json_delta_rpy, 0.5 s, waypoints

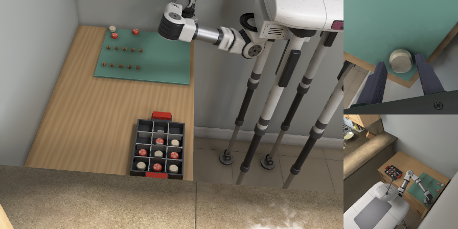R 501 -289 41, -1 -5 -100, 70 -71 3, 42. Base. Camera 602 1287 1140, -4 -68 -74, -100 -3 8

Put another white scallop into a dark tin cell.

{"arm": {"position": {"x": -0.2, "y": -0.1, "z": -10.9}}, "base": {"forward": 0.3, "left": -0.4, "turn_left": 0.0}}
